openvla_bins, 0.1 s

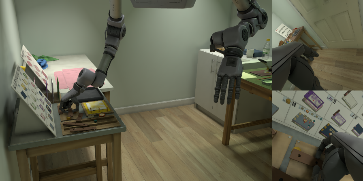R -355 120 1410, 4 95 32, -100 5 -2, 9, tips 15 28 108, 22 60 110, 5 44 68, -11 40 60, -27 38 55. L 309 15 943, 0 94 33, 43 -30 85, 96, tips 15 12 123, 26 -105 124, 5 -106 125, -16 -106 122, -40 -102 103. Base. Camera 595, 0 -94 -33

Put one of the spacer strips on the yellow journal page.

128 127 128 128 128 128 0 128 128 128 128 128 128 128 128 127 128 128 128 128 128 128 128 128 128 128 128 128 255 128 128 128 128 128 128 128 128 128 128 128 128 128 128 128 128 128 128
